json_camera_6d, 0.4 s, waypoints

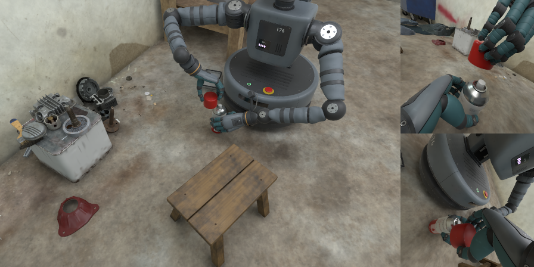R 41 -155 1133, 9 87 49, 96 -21 20, 54, tips 15 13 124, 20 82 126, 4 82 126, -13 77 121, -27 79 109. L 90 -75 1231, -42 -15 89, 86 -38 34, 59, tips 15 -9 125, 22 -84 126, 5 -84 125, -12 -79 121, -27 -80 109. Camera 972, 0 -65 -76
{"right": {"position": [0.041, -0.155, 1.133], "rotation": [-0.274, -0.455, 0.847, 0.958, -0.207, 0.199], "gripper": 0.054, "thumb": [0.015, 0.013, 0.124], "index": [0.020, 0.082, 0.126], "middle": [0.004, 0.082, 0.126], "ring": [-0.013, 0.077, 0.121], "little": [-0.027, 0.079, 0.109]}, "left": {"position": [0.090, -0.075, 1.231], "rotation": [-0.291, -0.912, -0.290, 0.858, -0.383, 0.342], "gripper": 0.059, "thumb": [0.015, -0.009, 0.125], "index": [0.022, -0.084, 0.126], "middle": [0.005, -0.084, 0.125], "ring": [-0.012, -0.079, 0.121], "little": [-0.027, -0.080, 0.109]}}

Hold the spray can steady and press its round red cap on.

{"right": {"position": [0.052, -0.156, 1.138], "rotation": [-0.271, -0.457, 0.847, 0.959, -0.206, 0.196], "gripper": 0.040, "thumb": [0.015, 0.041, 0.118], "index": [0.020, 0.067, 0.124], "middle": [0.005, 0.071, 0.124], "ring": [-0.013, 0.072, 0.121], "little": [-0.027, 0.079, 0.109]}, "left": {"position": [0.090, -0.075, 1.231], "rotation": [-0.291, -0.912, -0.291, 0.858, -0.383, 0.342], "gripper": 0.044, "thumb": [0.016, -0.039, 0.120], "index": [0.020, -0.066, 0.123], "middle": [0.004, -0.075, 0.124], "ring": [-0.013, -0.076, 0.121], "little": [-0.027, -0.080, 0.109]}}
